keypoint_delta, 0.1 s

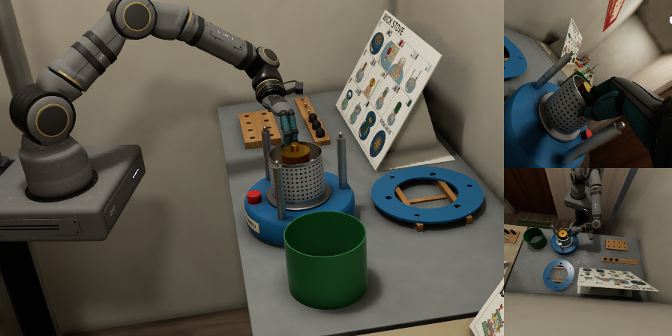R 17 590 1216, 6 90 -43, 20 -43 -88, 1, tips 12 34 105, 21 48 106, 5 47 106. Base. Camera 734, -5 46 89, 99 10 0

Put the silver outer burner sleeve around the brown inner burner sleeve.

R500500501500503503501499495t500499500i500501500m500501500
